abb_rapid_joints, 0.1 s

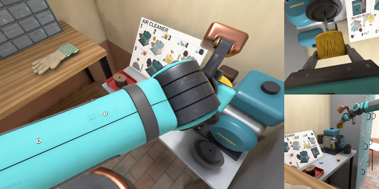R joints 25 -15 113 25 32 -31, 636 -216 1059, 79 -13 -59, 16 99 0, 83. Camera 336 -225 1363, 44 40 -80, 59 -81 -8
MoveAbsJ [25.2,-15.1,113.3,25.1,31.7,-31.4], vmax, fine, tool0;
g_MoveTo 83.0;

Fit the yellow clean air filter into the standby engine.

MoveAbsJ [25.2,-14.8,116.0,27.2,29.2,-33.8], vmax, fine, tool0;
g_MoveTo 70.8;
